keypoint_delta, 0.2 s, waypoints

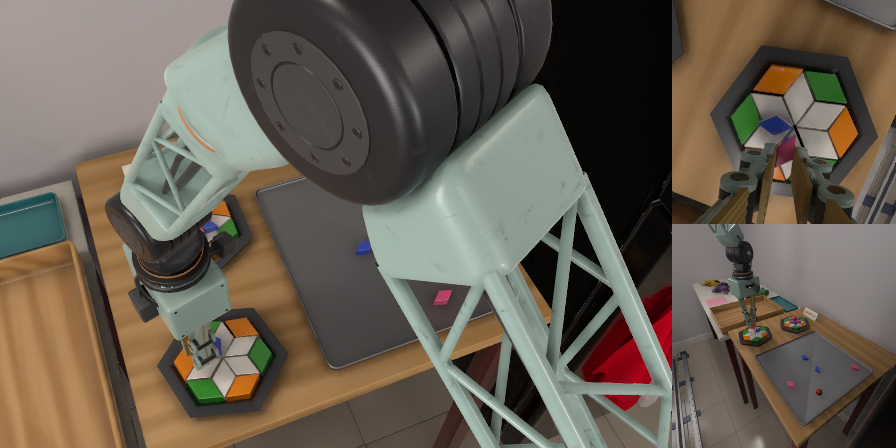R -167 946 458, 0 100 0, 60 0 -80, 17. Camera 1026, 3 81 59, 100 -4 0

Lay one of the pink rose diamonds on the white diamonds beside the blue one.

R500502501502500496496500503
